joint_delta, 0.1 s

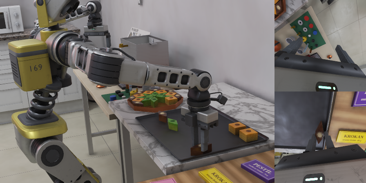R joints 80 102 -97 100 -91 74 -9, 284 -547 34, 0 0 -100, 12 -99 0, 28. L joints 111 74 -91 122 -74 103 -94, 340 301 221, 0 0 -100, -59 81 0, 110. Torso joints 365. Base. Camera -363 -1350 528, 46 84 -29, 86 -50 -7

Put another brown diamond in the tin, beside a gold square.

R500500500500500500500495 B500500500
